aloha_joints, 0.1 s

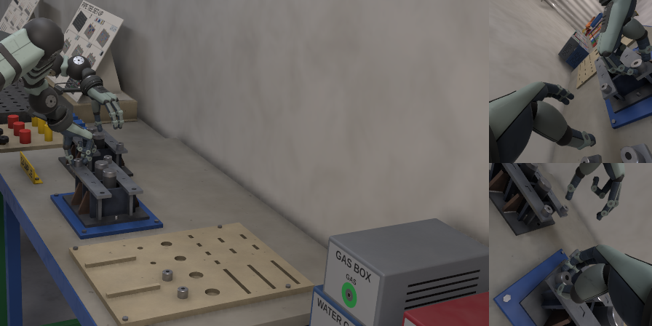R joints 120 -5 56 99 57 13 11, 511 33 964, 1 0 -100, 100 2 1, 19, tips 12 22 104, 20 53 106, 5 54 105, -8 36 47. L joints 105 24 36 54 -26 -52 -70, 634 106 1020, 7 -34 -94, -19 92 -35, 66, tips 13 0 104, 20 -78 105, 5 -78 106, -8 -34 55. Torso joints 762. Base. Camera -308 -1729 1645, 58 75 -33, 80 -59 7
[1.832, 0.422, 0.634, 0.950, -0.461, -0.899, -1.214, 0.82, 0.013, 0.000, 0.104, 0.020, -0.078, 0.105, 0.005, -0.078, 0.106, -0.008, -0.034, 0.055, 2.088, -0.079, 0.974, 1.721, 0.991, 0.227, 0.186, 0.23, 0.012, 0.022, 0.104, 0.020, 0.053, 0.106, 0.005, 0.054, 0.105, -0.008, 0.036, 0.047, 0.762, 0.000, 0.000, 0.000]

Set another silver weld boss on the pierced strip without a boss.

[1.833, 0.422, 0.633, 0.951, -0.461, -0.899, -1.214, 0.83, 0.013, 0.000, 0.104, 0.020, -0.079, 0.105, 0.005, -0.079, 0.106, -0.008, -0.034, 0.055, 2.105, -0.070, 0.982, 1.730, 0.995, 0.214, 0.185, 0.31, 0.012, 0.017, 0.104, 0.020, 0.059, 0.106, 0.005, 0.059, 0.105, -0.008, 0.035, 0.048, 0.762, 0.000, 0.000, 0.000]
